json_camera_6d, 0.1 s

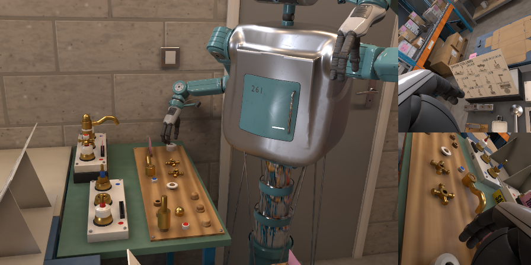R -119 28 1813, -3 94 34, -46 28 -84, 53, tips 15 12 124, 21 81 125, 4 81 125. L 311 -131 883, -3 94 34, 61 -25 75, 96, tips 15 12 123, 21 -106 124, 4 -106 125. Base. Camera 696, 3 -94 -34
{"right": {"position": [-0.119, 0.028, 1.813], "rotation": [0.889, 0.182, -0.421, -0.457, 0.285, -0.843], "gripper": 0.053, "thumb": [0.015, 0.012, 0.124], "index": [0.021, 0.081, 0.125], "middle": [0.004, 0.081, 0.125]}, "left": {"position": [0.311, -0.131, 0.883], "rotation": [-0.794, -0.228, 0.563, 0.607, -0.254, 0.753], "gripper": 0.096, "thumb": [0.015, 0.012, 0.123], "index": [0.021, -0.106, 0.124], "middle": [0.004, -0.106, 0.125]}, "base": [0.000, 0.000, 0.000]}

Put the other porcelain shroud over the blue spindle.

{"right": {"position": [-0.118, 0.027, 1.819], "rotation": [0.887, 0.180, -0.424, -0.460, 0.284, -0.841], "gripper": 0.053, "thumb": [0.016, 0.012, 0.125], "index": [0.021, 0.081, 0.125], "middle": [0.004, 0.081, 0.125]}, "left": {"position": [0.311, -0.131, 0.883], "rotation": [-0.795, -0.228, 0.563, 0.607, -0.254, 0.753], "gripper": 0.096, "thumb": [0.015, 0.012, 0.123], "index": [0.021, -0.106, 0.124], "middle": [0.004, -0.106, 0.125]}, "base": [0.000, 0.000, 0.000]}
